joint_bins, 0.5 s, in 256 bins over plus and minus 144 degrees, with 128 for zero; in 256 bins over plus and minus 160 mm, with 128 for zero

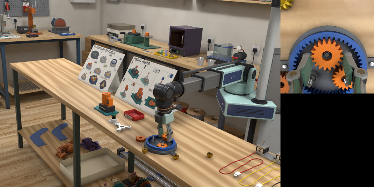R joints -53 92 147 145 1 -100 9, 482 572 49, -11 -11 -99, -70 72 0, 48. Torso joints 613. Base. Camera 503 1917 707, 8 -94 -32, -99 -10 5

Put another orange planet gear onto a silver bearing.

128 127 127 127 128 129 128 101 128 128 128 128
